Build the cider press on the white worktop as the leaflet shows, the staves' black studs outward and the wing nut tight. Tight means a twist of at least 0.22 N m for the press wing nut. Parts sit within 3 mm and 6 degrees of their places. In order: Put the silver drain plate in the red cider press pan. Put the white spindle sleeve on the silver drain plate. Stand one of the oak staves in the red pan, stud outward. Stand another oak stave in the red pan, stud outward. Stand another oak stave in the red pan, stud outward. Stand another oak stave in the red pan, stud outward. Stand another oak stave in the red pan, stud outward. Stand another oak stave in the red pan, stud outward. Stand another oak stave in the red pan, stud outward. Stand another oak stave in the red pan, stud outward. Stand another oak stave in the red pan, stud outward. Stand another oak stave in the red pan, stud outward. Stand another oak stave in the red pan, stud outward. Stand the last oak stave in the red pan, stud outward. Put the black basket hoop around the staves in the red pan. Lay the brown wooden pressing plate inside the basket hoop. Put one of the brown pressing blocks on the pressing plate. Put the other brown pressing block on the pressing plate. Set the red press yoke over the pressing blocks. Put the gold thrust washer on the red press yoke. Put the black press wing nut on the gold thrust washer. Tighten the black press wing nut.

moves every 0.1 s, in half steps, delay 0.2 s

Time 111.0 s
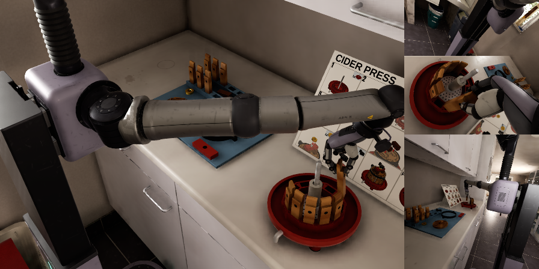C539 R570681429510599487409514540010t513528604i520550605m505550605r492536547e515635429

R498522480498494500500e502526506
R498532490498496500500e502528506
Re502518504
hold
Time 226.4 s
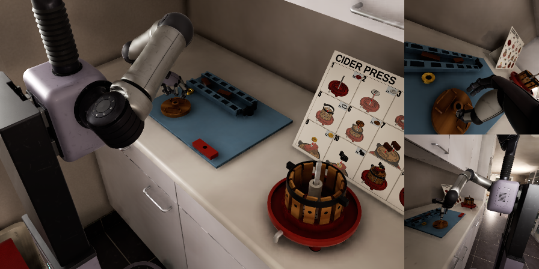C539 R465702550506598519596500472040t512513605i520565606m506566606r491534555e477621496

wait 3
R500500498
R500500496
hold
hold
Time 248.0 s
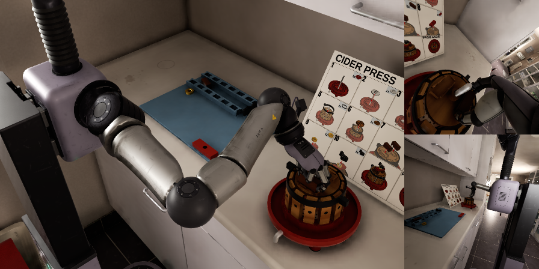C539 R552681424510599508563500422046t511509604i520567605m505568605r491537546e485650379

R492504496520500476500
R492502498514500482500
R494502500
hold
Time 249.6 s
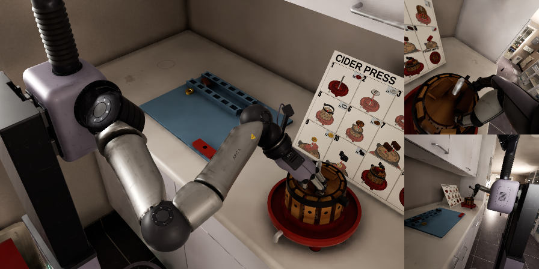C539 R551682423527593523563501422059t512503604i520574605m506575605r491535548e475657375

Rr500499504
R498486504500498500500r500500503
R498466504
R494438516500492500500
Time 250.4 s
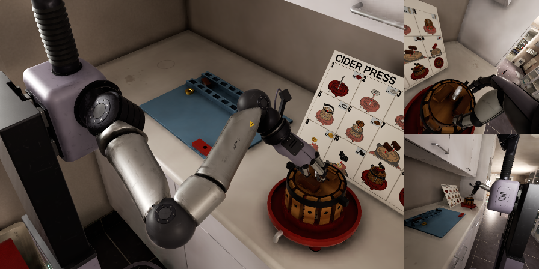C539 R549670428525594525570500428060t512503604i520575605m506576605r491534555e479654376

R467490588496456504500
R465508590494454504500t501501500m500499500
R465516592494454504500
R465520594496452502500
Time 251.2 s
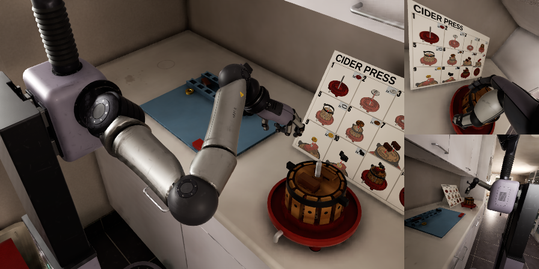C539 R537670459507596527597500476059t513503604i520575605m506575605r491534555e490645382

R465520594494454500500
R467520594496454500500
R465520594496454500500
R465520592496454500500
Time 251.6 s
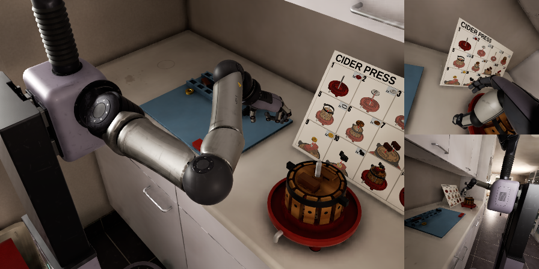C539 R530674477498597524600500508059t513503604i520575605m506575605r491534555e497638389

R465520592494452498500
R465520594494452498500t500501500i500499500
R465518594496452498500
R463520594496454498500
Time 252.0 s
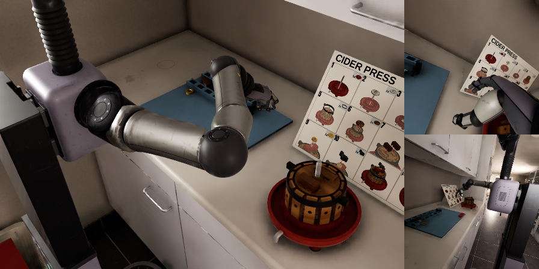C539 R525677492493598519594500533059t513504604i520575605m506575605r491534555e504631399

R463520592496454498500
R463520592496454496500
R465520594496454496500e525488582
R463520594496454496500
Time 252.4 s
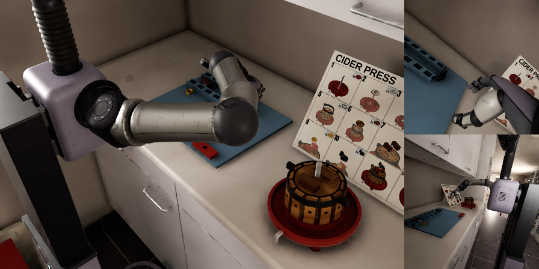C539 R519681508490599513581501558058t513504604i520574605m506575605r491534555e510625413

R463520594498454496500
R463518592498452496500
R463518592498452494500
R463518592498454494500
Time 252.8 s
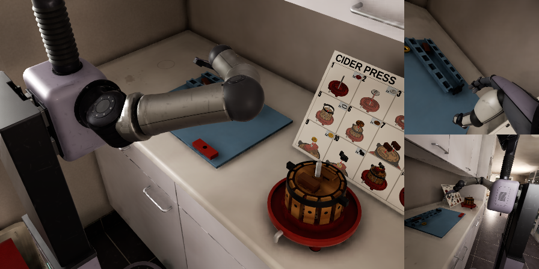C539 R513685524489599508562501579058t513504604i520574605m506575605r491534555e513623429

R463520594498454494500
R463520592500454494500e495516588
R463520592500454494500e491522590
R461520592500454494500e487528588
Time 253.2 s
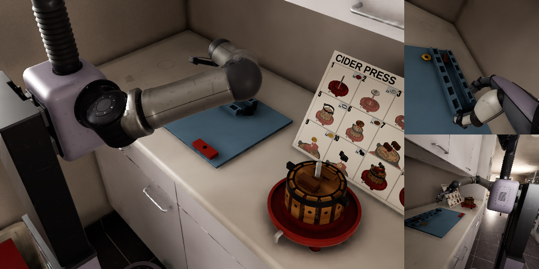C539 R507689540491600503536500593058t513504604i520574605m506575605r491534555e513624446

R461518592500454494500e483534588
R461520592500454494500e479546586
R463520592500454494500
R463522592502452492500
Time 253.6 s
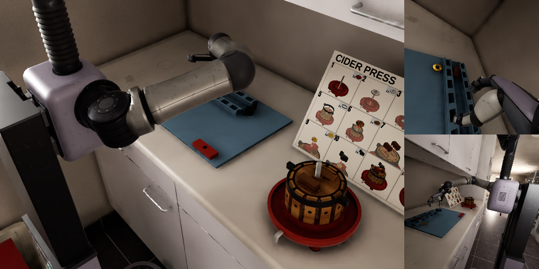C539 R501692557493600500509500600058t513504604i520574605m506575605r491534555e510630461

R463522590502452492500
R463522588502454492500
R463524584502456494500
R470530570504464496500
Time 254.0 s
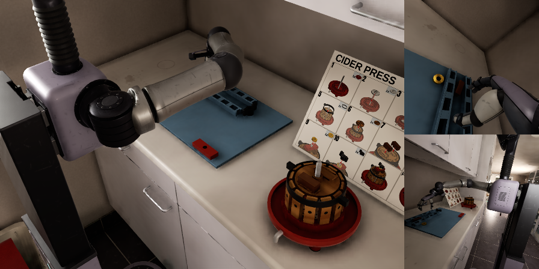C539 R495696573497600499480501598058t513504604i520574605m506575605r491534555e503639478

R478538550504474496500
R488534528502486496500
hold
R498506502
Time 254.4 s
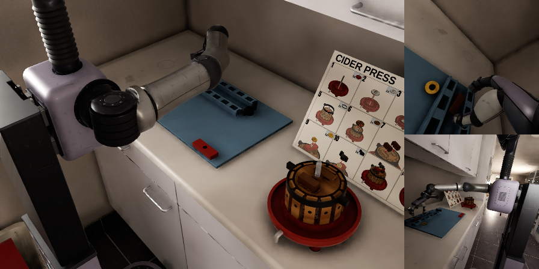C539 R491703583499600500463500593058t513504604i520574605m506575605r491534555e491648490

hold
hold
hold
R500514500
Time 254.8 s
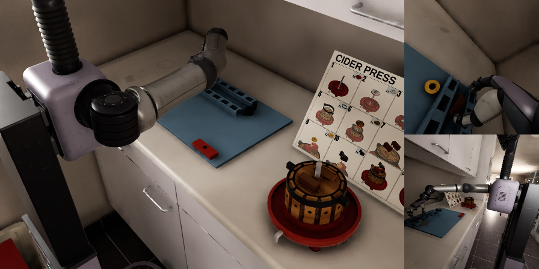C539 R491704583500600500462500593058t513504604i520574605m506575605r491534555e490648490

R500530500502498500500t500505500i500495500m500496500
R498542500t500506500m500495500
R498540500i500495500m500495500
R498528500t500505500i500495500m500495500
Rt499500500i500499500m500495500
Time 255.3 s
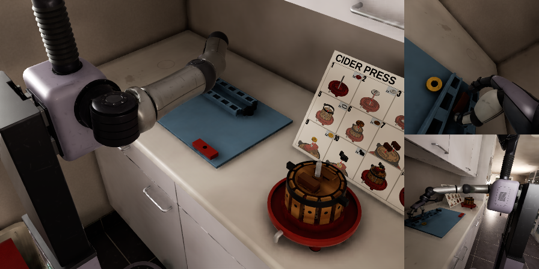C539 R491709583500600501461499592050t513508604i520570605m506571605r491534555e489652491

Rm500495500
Rt500504500i499498500m500499500
Rt501511500i499496500m500498500r500500498
Rt501515499i499494500m500497499
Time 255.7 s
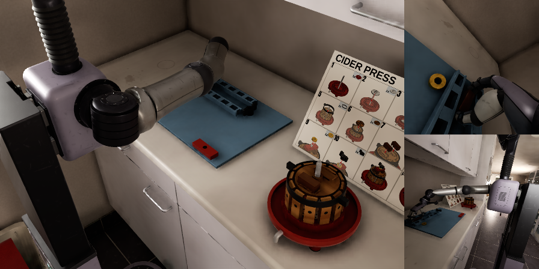C539 R491712583500600501461499592048t512508604i520569605m506568605r491534555e488653492

Rt501513499r500500498
Ri500493500m499494499r500500498
Ri500493499r500500498
Rr500500498
Rr500500498
R498488498
R498466498t501512499m500495499r500501498
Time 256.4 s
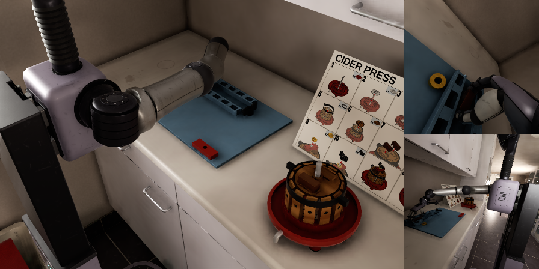C539 R491712583500600501461499592046t513510605i520568605m505568605r491534551e488653492

R504448484500498498500e534474478
R510442460500496496500e558466454
R520446428500494494500r500501498e580458427
R527450400500492492500e589452401
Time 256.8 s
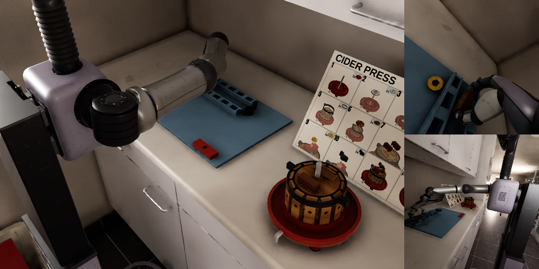C539 R491705581501600500460500592046t513510605i520568605m505568605r491535549e493649488

R531452382498490490500e585454387
R531452374498490490500
R533454372498490490500
R533454374500488490500
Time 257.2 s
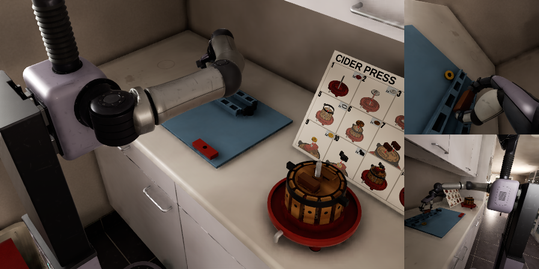C539 R497696562507600501456502590046t513510605i520568605m505568605r491536548e508641469

R533454374500488490500
R533456374498488488500e523476376
R533456374498490488500e513482376
R533456376498490488500e503488376
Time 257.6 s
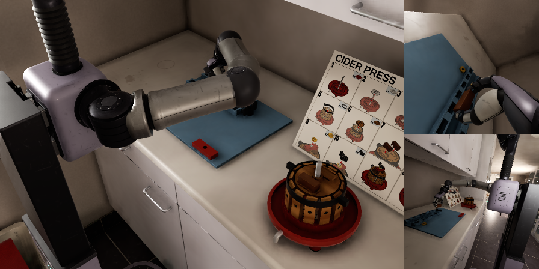C539 R504688540514599502450505587046t513510605i520568605m505568605r491536548e515634447

R533454376500490490500e495494378
R533454376500490490500
R533454374500490490500
R533456374500488488500
